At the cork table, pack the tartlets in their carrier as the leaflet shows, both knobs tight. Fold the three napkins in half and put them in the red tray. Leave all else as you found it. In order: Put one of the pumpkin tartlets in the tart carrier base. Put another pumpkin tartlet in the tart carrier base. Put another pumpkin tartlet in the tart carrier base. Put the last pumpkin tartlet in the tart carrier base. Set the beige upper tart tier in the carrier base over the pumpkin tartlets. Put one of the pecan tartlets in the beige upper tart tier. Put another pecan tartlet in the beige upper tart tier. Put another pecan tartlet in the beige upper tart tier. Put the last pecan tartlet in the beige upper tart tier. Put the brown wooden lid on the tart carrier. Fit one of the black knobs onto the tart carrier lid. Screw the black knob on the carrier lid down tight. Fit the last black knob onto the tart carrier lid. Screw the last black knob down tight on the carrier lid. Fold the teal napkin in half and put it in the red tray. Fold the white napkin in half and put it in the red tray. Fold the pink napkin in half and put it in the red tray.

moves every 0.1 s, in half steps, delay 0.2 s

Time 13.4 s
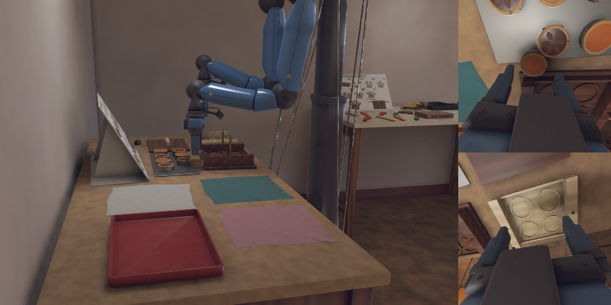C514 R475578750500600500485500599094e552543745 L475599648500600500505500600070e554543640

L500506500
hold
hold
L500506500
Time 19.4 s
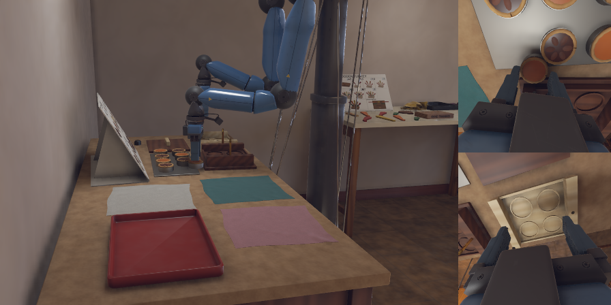C514 R475578750500600500485500599094e552543745 L474604647500600499503501600051e553542640

L500504500
L500506500502502500500
L500506500
hold
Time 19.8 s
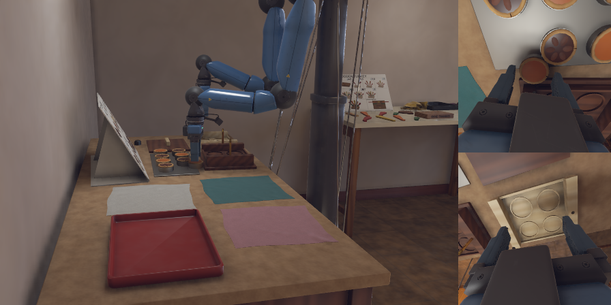C514 R475578750500600500485500599094e552543745 L474604647500600499503501600065e553542640

hold
L500500500
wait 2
L500510500
L500522500
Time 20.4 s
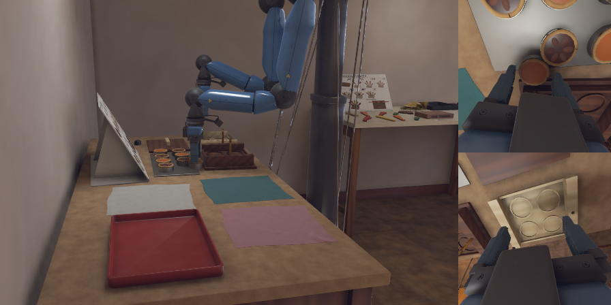C514 R475578750500600500485500599094e552543745 L474605647500600500504500600065e553542640

L500528500
L500524500500498502500
L500514500
hold
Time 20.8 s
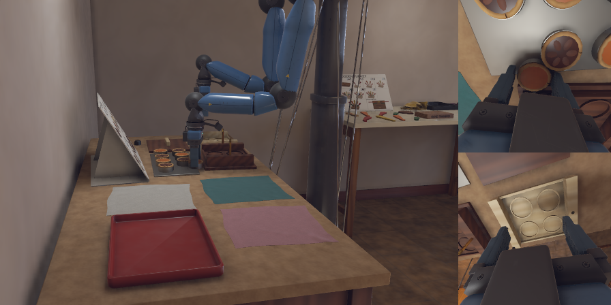C514 R475578750500600500485500599094e552543745 L474609647500600500504500600065e553542640

hold
hold
L502500500498500500497
hold
hold
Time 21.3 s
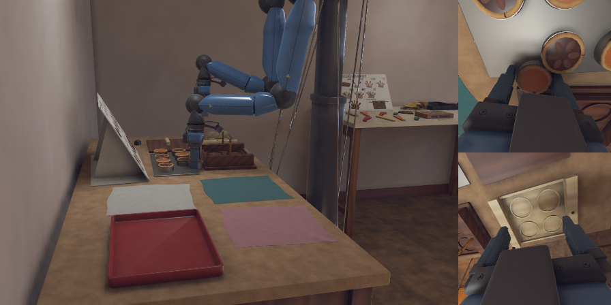C514 R475578750500600500485500599094e552543745 L474611647499600500503500600065e553542640

hold
hold
L500500500500500500497
hold
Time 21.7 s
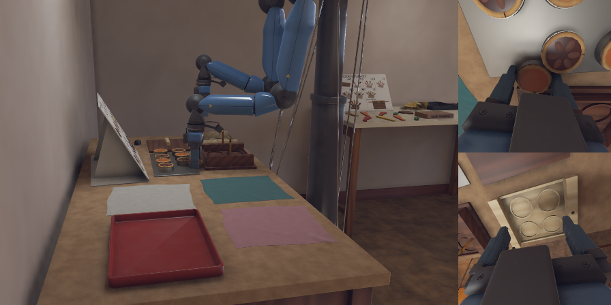C514 R475578750500600500485500599094e552543745 L474611647499600499503501600062e553542640

L500498500500500500497
hold
hold
L500500500500500500497
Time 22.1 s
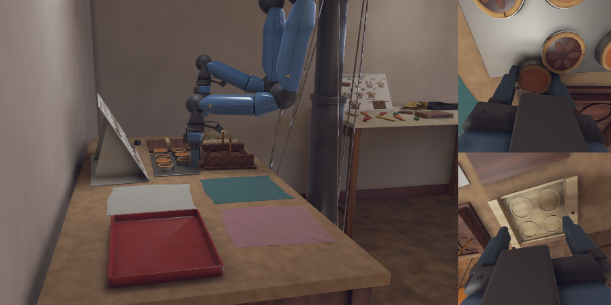C514 R475578750500600500485500599094e552543745 L474611647499600499503501600057e553542640

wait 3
L500498500
L500496500
L500492498
L500492498500500500497
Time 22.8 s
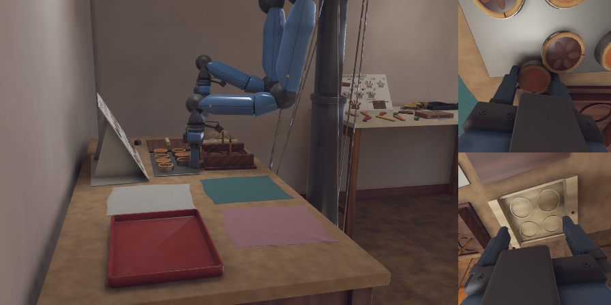C514 R475578750500600500485500599094e552543745 L474611647499600499503501600055e553542640

L500492500500500500496
L500490500500500500509
L500490500
L500492500
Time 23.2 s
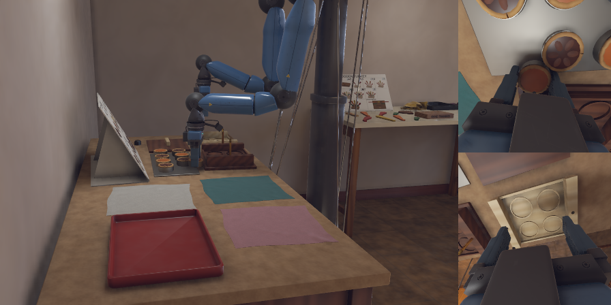C514 R475578750500600500485500599094e552543745 L474609647499600499503501600054e553542640

L500492500500500500497
L498494500500500500496
L500498500500500500509
L500498500
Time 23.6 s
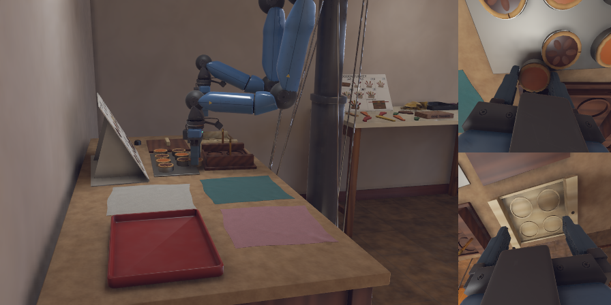C514 R475578750500600500485500599094e552543745 L473607647500600499503501600054e553542640

hold
L500498500500500500509
hold
L500500500
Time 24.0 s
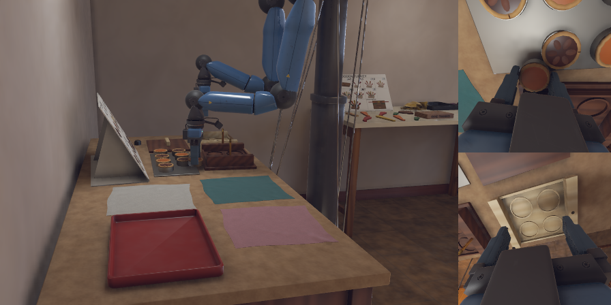C514 R475578750500600500485500599094e552543745 L473607647500600499503501600053e553542640

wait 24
L500498500500500500508
hold
hold
hold
hold
hold
hold
hold
hold
L500500500500500500508
hold
hold
hold
hold
hold
hold
hold
hold
hold
L502494500
L502488500
